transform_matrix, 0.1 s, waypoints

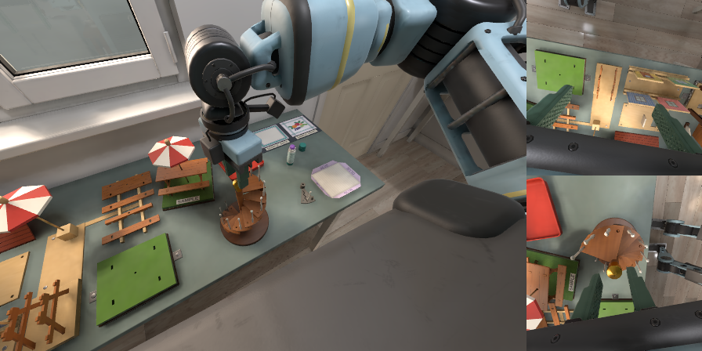R 423 -86 222, 0 0 -100, -96 -27 0, 34. L 324 389 291, 0 0 -100, 0 100 0, 110. Base. Head -26 51. Camera 183 -33 522, 56 -27 -78, -43 -90 0
right matrix: 0.268 -0.963 0.005 0.423 -0.963 -0.268 0.001 -0.086 0.001 -0.005 -1.000 0.222; gripper: 0.034
left matrix: -1.000 -0.001 0.005 0.324 -0.001 1.000 0.000 0.389 -0.005 0.000 -1.000 0.291; gripper: 0.110
base: 0.000 0.000 0.000
head: -0.447 0.896

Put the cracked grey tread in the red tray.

right matrix: 0.524 -0.852 0.005 0.424 -0.852 -0.524 0.003 -0.104 0.001 -0.006 -1.000 0.248
left matrix: -1.000 -0.002 0.002 0.323 -0.002 1.000 0.000 0.389 -0.002 0.000 -1.000 0.291
base: 0.000 0.001 0.000
head: -0.439 0.896
